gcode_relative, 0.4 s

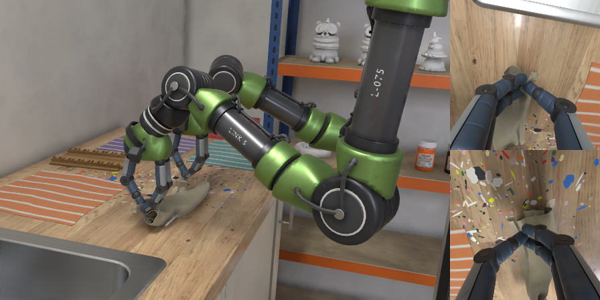R 494 -99 968, 5 1 -100, -100 4 -5, 0, tips 0 -5 145, 12 4 147, -12 4 147. L 494 114 967, 5 0 -100, 100 6 5, 0, tips 0 6 146, 12 -5 147, -12 -7 146. Base. Camera 86 950 1330, 28 -92 -27, -95 -30 5

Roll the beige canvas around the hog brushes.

G4 P0
